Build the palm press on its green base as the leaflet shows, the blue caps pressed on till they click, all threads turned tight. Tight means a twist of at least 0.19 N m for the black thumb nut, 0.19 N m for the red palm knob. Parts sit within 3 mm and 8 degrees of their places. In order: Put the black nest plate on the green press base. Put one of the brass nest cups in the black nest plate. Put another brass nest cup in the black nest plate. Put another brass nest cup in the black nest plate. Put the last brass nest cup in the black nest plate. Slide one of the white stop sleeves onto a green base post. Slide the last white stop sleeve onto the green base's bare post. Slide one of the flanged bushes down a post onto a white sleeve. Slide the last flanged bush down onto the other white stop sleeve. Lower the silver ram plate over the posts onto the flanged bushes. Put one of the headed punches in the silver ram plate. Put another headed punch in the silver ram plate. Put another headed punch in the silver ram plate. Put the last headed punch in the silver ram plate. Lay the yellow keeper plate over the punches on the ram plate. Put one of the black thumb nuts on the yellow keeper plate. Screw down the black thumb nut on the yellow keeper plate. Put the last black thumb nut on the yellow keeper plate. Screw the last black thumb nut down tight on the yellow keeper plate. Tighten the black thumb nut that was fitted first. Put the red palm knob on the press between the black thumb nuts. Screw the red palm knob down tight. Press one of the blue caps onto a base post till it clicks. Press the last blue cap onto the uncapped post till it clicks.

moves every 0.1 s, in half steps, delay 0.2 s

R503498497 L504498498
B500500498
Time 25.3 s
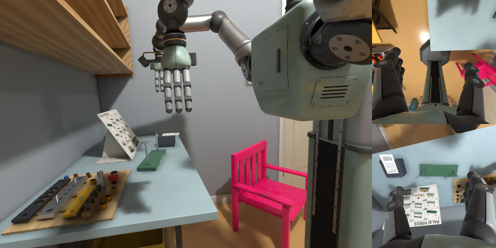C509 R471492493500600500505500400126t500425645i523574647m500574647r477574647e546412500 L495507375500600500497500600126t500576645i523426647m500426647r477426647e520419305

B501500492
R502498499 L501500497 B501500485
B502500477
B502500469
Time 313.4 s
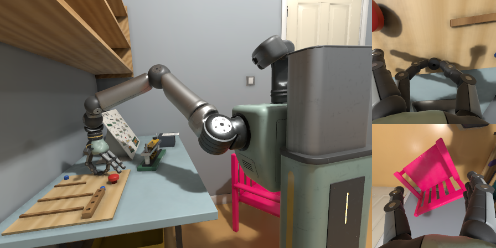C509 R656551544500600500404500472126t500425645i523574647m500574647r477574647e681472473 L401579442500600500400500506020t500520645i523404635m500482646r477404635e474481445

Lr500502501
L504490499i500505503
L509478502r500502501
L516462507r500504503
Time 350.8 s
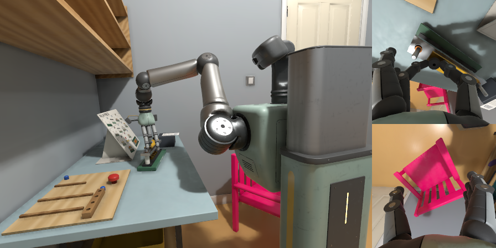C509 R656551544500600500404500472126t500425645i523574647m500574647r477574647e681472473 L451555468500600500458500591021t500520645i523421645m500482646r477418643e525470456

L502498498500484500500t500501500i500497498m500500499
L502498498500454500500i500497499m500499500
L500500498500426500500t500501500
L500500498500410500500e498484482
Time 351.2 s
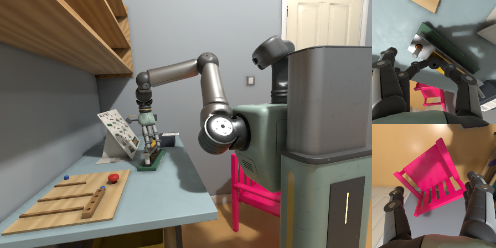C509 R656552544500600500404500472126t500425645i523574647m500574647r477574647e681472473 L451555468500600500443500582024t500522645i523419644m500481646r477417643e525469456

L500500498500408500500
L500498498502408500500i500496497m500499500r500496497
L500500498500408500500i500493495r500493496
L500500498500408500500r500493496
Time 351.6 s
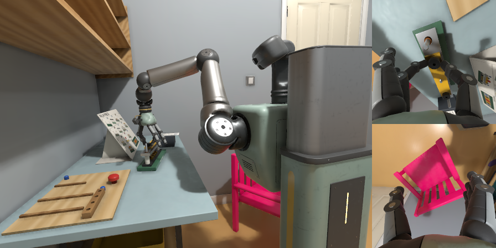C509 R656551544500600500404500472126t500425645i523574647m500574647r477574647e681472473 L451555468500600500404500528025t500523645i523418643m500480646r477417643e524466452

L500500500500410500500i500494497r500495497e497486478
L500498498500410500500t500501500i500492495m500499500r500492494
L500498498500410500500i500491494r500490493
L500500498500408500500i500491494r500491493
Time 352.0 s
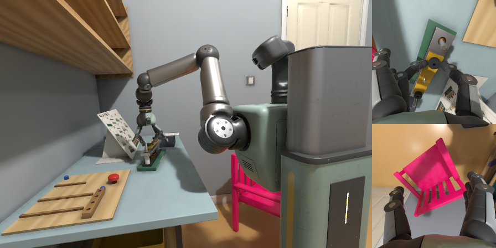C509 R656552544500600500404500472126t500425645i523574647m500574647r477574647e681472473 L451555469500600500408500460025t500523645i523409638m500480646r477409638e524463447

L500500498500414500500
L500498498500448500500i500496497r500497497
L500498498500482500500i500498498m500499500r500497498
Li500496497r500497498
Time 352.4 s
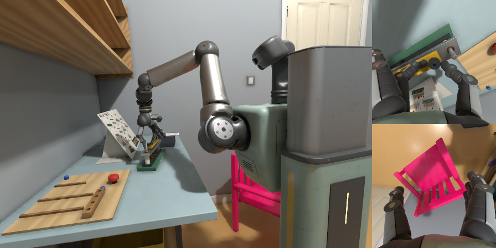C509 R656551544500600500404500472126t500425645i523574647m500574647r477574647e681472473 L451555468500600500445500417027t500523645i523401632m500479646r477401632e523461444

hold
Lt500498500m500501500r500499499
L500500498502502500500t500499500m500500501
L500500498502504500500t500493498i500501501m500509497r500501501
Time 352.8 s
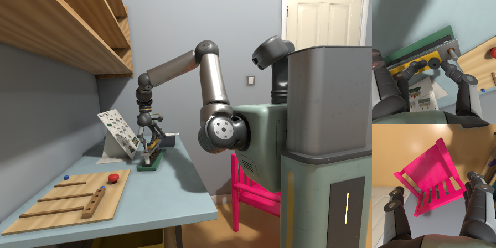C509 R656552544500600500404500472126t500425645i523574647m500574647r477574647e681472473 L451555469500600500446500416028t500523645i523398630m500478646r477398630e523461444

L500498498500508500500t500499500i500500499m500501500r500499499
L500498498500516500500m500501500
L500498498500552502500t500493498i500502502m500509497r500500499
L500498498500590502500t500487495i500504503m500518493r500503503e504510520
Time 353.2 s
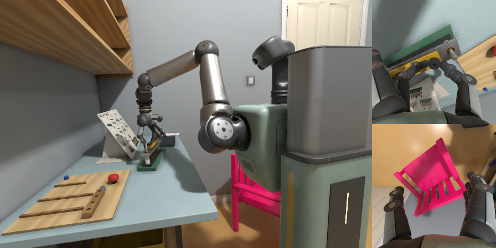C509 R656551544500600500404500472126t500425645i523574647m500574647r477574647e681472473 L451555468500600500440500420023t500521645i523399630m500481646r477399631e523461444

L500500498500606500500t500486495i500506505m500520492r500506505
L500500498500608500500i500506505m500518493r500507505
L500498498500612500500t500488496i500506505m500516494r500507505
L499498496500610500500t500489497i500507505m500515495
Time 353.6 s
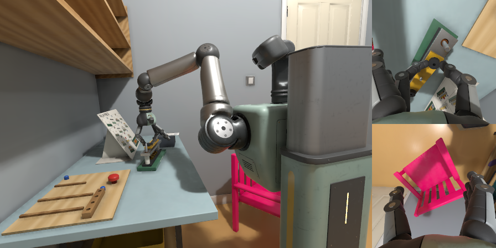C509 R656551544500600500404500472126t500425645i523574647m500574647r477574647e681472473 L451555468500600500402500481019t500520644i523403634m500483645r477405636e524464449

L499498496500610500500t500490497m500514495r500506504e502516520
L499498496500608500500t500491497i500507504m500514495r500506504
L499498496500610500500t500492497i500507504m500512496
L499498496500600502500t500493498i500507504m500511497
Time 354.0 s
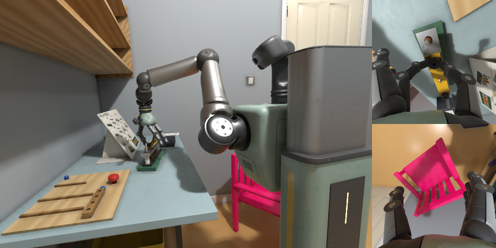C509 R656552544500600500404500472126t500425645i523574647m500574647r477574647e681472473 L451555468500600500420500560019t500520645i523410639m500483646r477412640e525467454

L500498498500562502500t500494498i500507504m500509497
L500498498500522500500i500507504
Lt500495498i500506503m500508497
Li500503501m500507498
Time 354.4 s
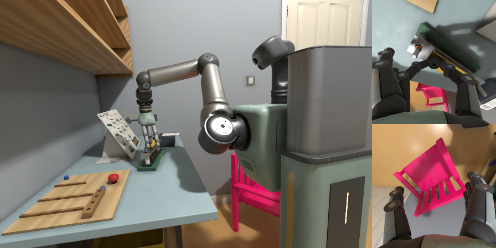C509 R656552544500600500404500472126t500425645i523574647m500574647r477574647e681472473 L451555468500600500458500591020t500520645i523418643m500482646r477415642e525470457

L500500498500498500500t500497499i500500499m500505499
L500500498500494500500t500499500i500498499m500502500
L500500498500486500500t500501500m500499500e499494494
L500500498500456500500
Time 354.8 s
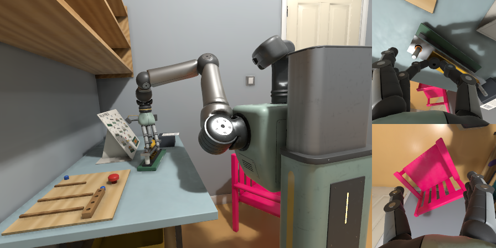C509 R656552544500600500404500472126t500425645i523574647m500574647r477574647e681472473 L451555468500600500456500590021t500520645i523421644m500482646r477415642e525470457

L500500498500424500500t500501500
L500500498500410500500t500501500m500499500
L500500498500410500500t500502500m500499500
L502500498502408500500e495482478
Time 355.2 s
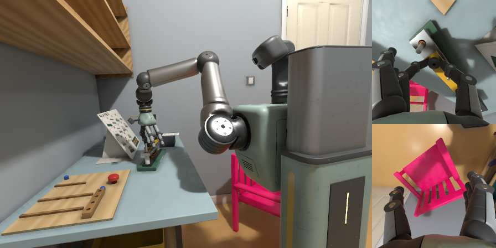C509 R656552544500600500404500472126t500425645i523574647m500574647r477574647e681472473 L451555468500600500419500559024t500522645i523420644m500480646r477415642e525468454

L500498498502410500500
L500498498500410500500i500489494m500499500r500492494
L500500498500408500500i500484491r500490493
L500500498500408500500i500484490m500499500r500490493
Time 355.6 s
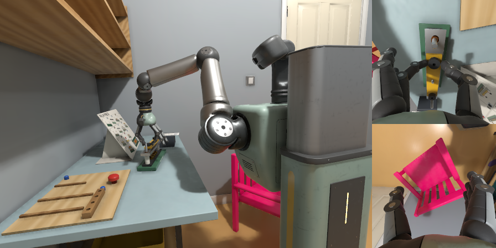C509 R656551544500600500404500472126t500425645i523574647m500574647r477574647e681472473 L451555468500600500400500494026t500523645i523418643m500480646r477414642e524464450

L500500498500408500500i500488491m500499500r500489492e493486475
L498498498500410500500i500492494r500492493
L500498498500416500500r500494495
L500498500500446500500i500497497
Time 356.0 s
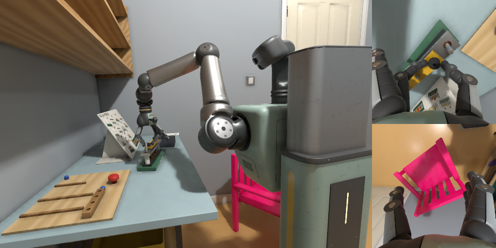C509 R656551544500600500404500472126t500425645i523574647m500574647r477574647e681472473 L451555468500600500433500425027t500523645i523399631m500478647r477400632e523461445

Lr500498498
L498500498502498500500i500497497
Li500497498
hold
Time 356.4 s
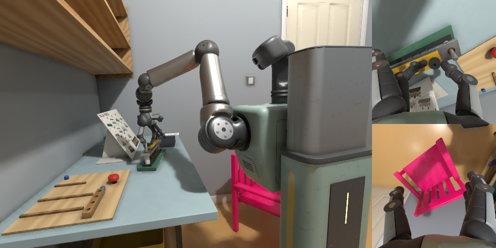C509 R656552544500600500404500472126t500425645i523574647m500574647r477574647e681472473 L451555469500600500446500416027t500524645i523401632m500478647r477398630e523460444

Lt500498500m500502500
L502498498500502500500t500498499m500503499
L502498498500504500500t500491497i500502502m500513496r500503503
L500498498500506500500t500499500i500499499m500502500r500499500
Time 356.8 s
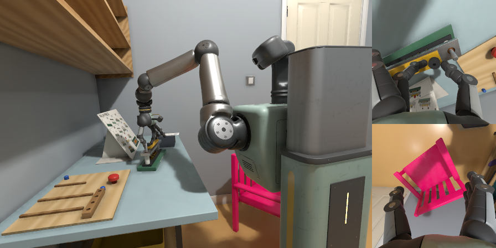C509 R656552544500600500404500472126t500425645i523574647m500574647r477574647e681472473 L451555469500600500445500416026t500523645i523398630m500480646r477398629e523460444

L500498498500516500500t500494498i500501501m500507498r500501501
L500498498500552500500t500488496i500503503m500516494r500505504
L500498498500588500500t500484494i500506505m500523490r500507506
L500498498500604500500t500486495i500508506m500520491r500507505
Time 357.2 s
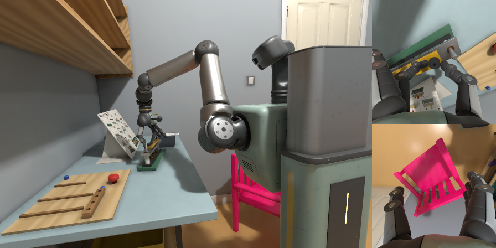C509 R656551544500600500404500472126t500425645i523574647m500574647r477574647e681472473 L451555469500600500430500429021t500521644i523400632m500482646r477401632e523461445

L499498496500608502500i500507505m500519493r500505503
L499498496500612502500t500488496i500507505m500517493r500504503e505514523
L499498496500612500500t500490497i500507504m500515495
L499498496500610500500t500491497i500507504m500514495r500499499
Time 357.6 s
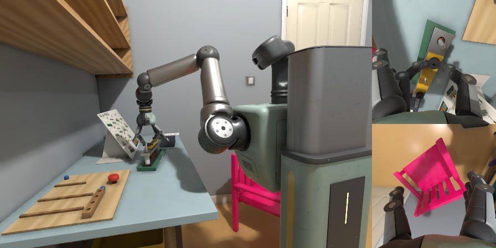C509 R656552544500600500404500472126t500425645i523574647m500574647r477574647e681472473 L451555468500600500400500502019t500520644i523408638m500483646r477412641e525465451

L500498498500610500500i500506503m500513495
L500498498500610500500t500492498i500506503m500512496e500518518
L499498496500602500500t500493498i500506503m500511496r500503502
L499498496500562500500i500506503r500505503
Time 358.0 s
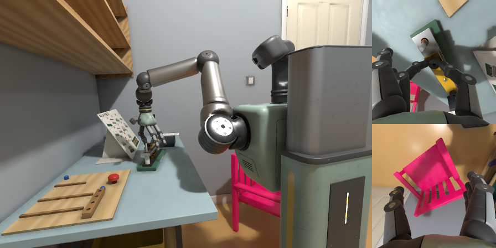C509 R656552544500600500404500472126t500425645i523574647m500574647r477574647e681472473 L451555468500600500434500575020t500520644i523416642m500483646r477411640e525469455

L500498498500522500500t500493498i500505502m500509497
Lt500494498r500502501
Lm500508497r500501500
Lr500501500
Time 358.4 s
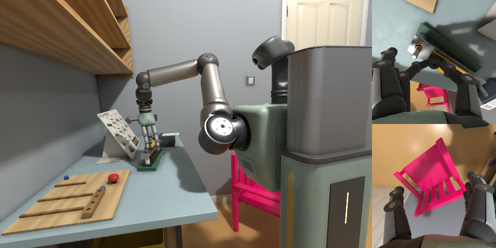C509 R656551544500600500404500472126t500425645i523574647m500574647r477574647e681472473 L451555468500600500458500591020t500521645i523422645m500483646r477416643e525470457

Lt500496499i500499500m500506498
L500500498500496500500t500499500m500502500
L500500498500486500500t500501500i500501500m500499500r500499500
L500500498500456500500i500501500
L500500498500424500500t500501500e499486486
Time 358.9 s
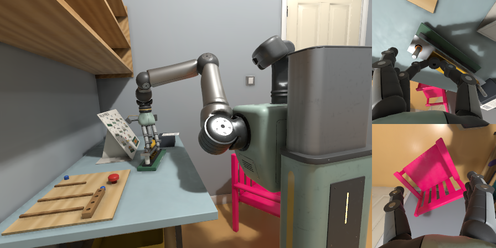C509 R656551544500600500404500472126t500425645i523574647m500574647r477574647e681472473 L451555468500600500453500588022t500521645i523422645m500481646r477417643e525470457

L500500498500408500500t500501500m500500499
L500500498500406500500t500501500m500499500
L500500498500410500500m500499500
L500500498500410500500i500491496r500494496
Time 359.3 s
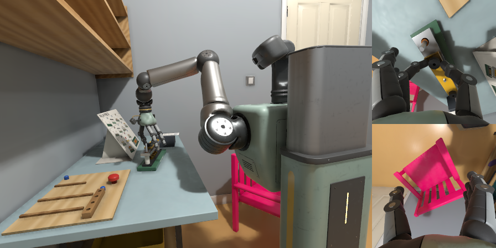C509 R656551544500600500404500472126t500425645i523574647m500574647r477574647e681472473 L451555468500600500410500544024t500523645i523423645m500481646r477416643e525467453

L500500498500408500500m500499500e495484478
L500498498502408500500
L500498498502406500500i500494497r500495497
L500500498500408500500i500490493m500499500r500492494
